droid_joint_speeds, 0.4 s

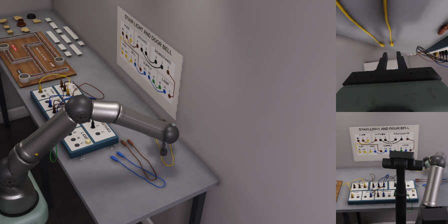R joints 24 37 4 82 59 75 64, 654 -39 57, 28 80 -53, -94 33 0, 26. Torso joints 342. Base. Camera -151 -1177 1168, 49 64 -59, 83 -55 9

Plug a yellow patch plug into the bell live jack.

[-0.08, 0.05, 0.03, 0.02, 0.04, -0.12, -0.01, 0.77, 0.000, 0.000, 0.000, 0.000]
